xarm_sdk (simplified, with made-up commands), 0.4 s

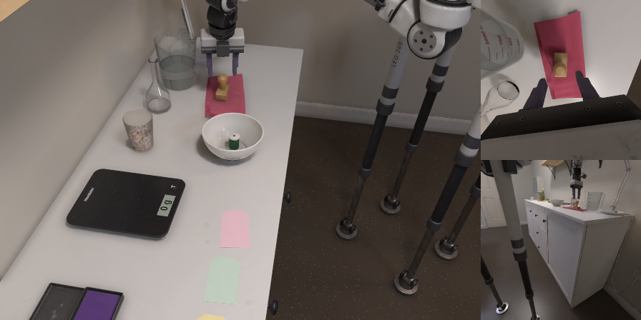R 683 -323 946, -7 -11 -99, -86 51 0, 56. Camera 1266 574 1575, -44 -60 -67, -82 57 2
arm.set_servo_cartesian([683.2, -323.2, 945.7, 180.0, -7.5, -120.5])
arm.set_gripper_position(433)

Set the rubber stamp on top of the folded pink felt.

arm.set_servo_cartesian([699.3, -274.9, 996.9, 180.0, -7.6, -120.5])
